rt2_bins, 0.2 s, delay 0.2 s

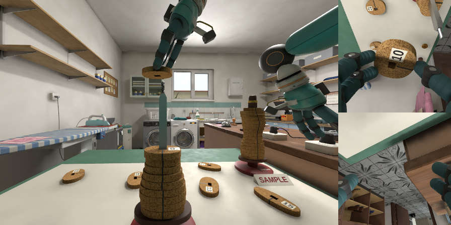R 477 -400 170, -14 -45 -88, 91 -40 6, 94, tips 0 -56 145, 12 55 146, -12 54 146. L 477 15 341, 8 46 -88, -100 3 -8, 46, tips 0 33 145, 12 -32 147, -12 -29 146. Base. Head -1 0. Camera 192 -2 233, 100 -2 0, -2 -100 0

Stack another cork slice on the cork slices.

0 128 128 128 128 128 128 65 128 128 128 128 128 128 128 128 128 126 127 128 128 128 132 191 128 128 128 128 128 128 128 128 128 128 128 128 128 128
